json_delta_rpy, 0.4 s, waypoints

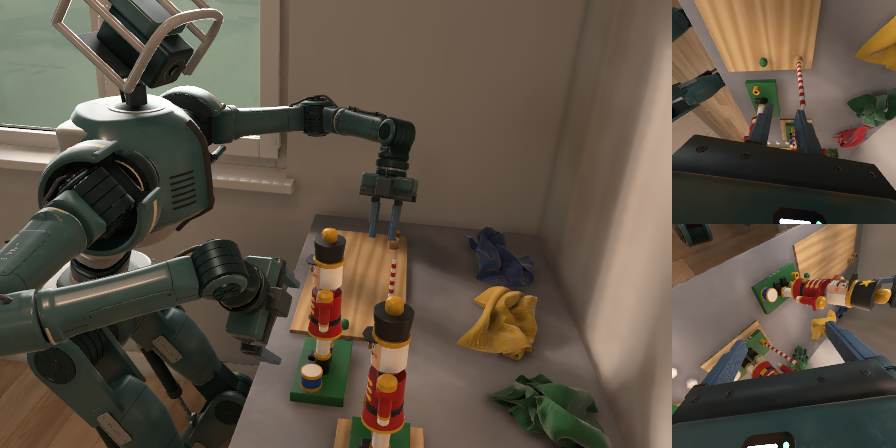R 356 -284 979, 26 63 -73, 10 73 67, 110. L 494 101 960, -5 -37 -93, 96 -27 5, 30. Base. Camera 499 -1062 1501, -8 91 -41, 99 11 5

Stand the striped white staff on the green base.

{"right": {"position": {"x": 0.2, "y": -0.1, "z": -0.3}}, "left": {"position": {"x": 30.3, "y": 17.0, "z": -91.7}, "rotation": {"roll": -6.9, "pitch": 5.3, "yaw": 14.8}}, "base": {"forward": -0.1, "left": 0.1, "turn_left": 0.0}}
